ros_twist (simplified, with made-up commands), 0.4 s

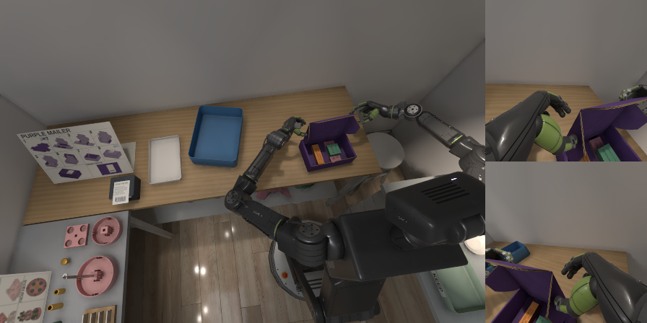R 583 -203 191, -12 78 -62, 99 17 2, 42, tips 15 18 124, 24 75 125, 6 75 125, -10 40 66, -21 40 59. L 562 57 190, -1 -79 -62, -100 1 0, 42, tips 14 -19 125, 24 -75 126, 6 -75 125, -10 -40 66, -21 -39 59. Base. Camera 7 396 1130, 41 -3 -91, -14 -99 -3

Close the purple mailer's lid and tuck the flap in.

right_twist: {linear: {x: -0.012, y: 0.057, z: -0.001}, angular: {x: 0.00, y: 0.00, z: 0.00}}
right_gripper: {position: 0.042}
right_thumb: {thumb_x: 0.000, thumb_y: 0.000, thumb_z: 0.000}
right_index: {index_x: 0.000, index_y: 0.000, index_z: 0.000}
right_middle: {middle_x: 0.000, middle_y: 0.000, middle_z: 0.000}
right_ring: {ring_x: 0.000, ring_y: 0.000, ring_z: 0.000}
right_little: {little_x: 0.000, little_y: 0.000, little_z: 0.000}
left_twist: {linear: {x: -0.005, y: -0.062, z: 0.000}, angular: {x: 0.00, y: 0.00, z: 0.00}}
left_gripper: {position: 0.042}
left_thumb: {thumb_x: 0.000, thumb_y: -0.001, thumb_z: -0.004}
left_index: {index_x: 0.000, index_y: 0.000, index_z: 0.000}
left_middle: {middle_x: 0.000, middle_y: 0.000, middle_z: 0.000}
left_ring: {ring_x: 0.000, ring_y: 0.000, ring_z: 0.000}
left_little: {little_x: 0.000, little_y: 0.000, little_z: 0.000}
cmd_vel: {linear: {x: 0.000, y: 0.000}, angular: {z: 0.000}}
